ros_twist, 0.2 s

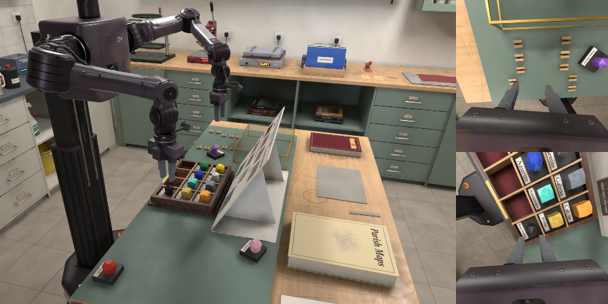R 426 -245 113, -2 2 -100, 95 -32 -2, 27. L 451 290 123, 0 0 -100, -15 -99 0, 50. Base. Camera 836 -1102 673, -21 87 -45, 97 25 2

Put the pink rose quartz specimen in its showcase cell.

right_twist: {linear: {x: 0.025, y: -0.081, z: 0.062}, angular: {x: 0.06, y: 0.10, z: -1.51}}
right_gripper: {position: 0.047}
left_twist: {linear: {x: 0.000, y: 0.000, z: 0.000}, angular: {x: 0.00, y: 0.00, z: 0.00}}
left_gripper: {position: 0.050}
cmd_vel: {linear: {x: 0.000, y: 0.000}, angular: {z: 0.00}}
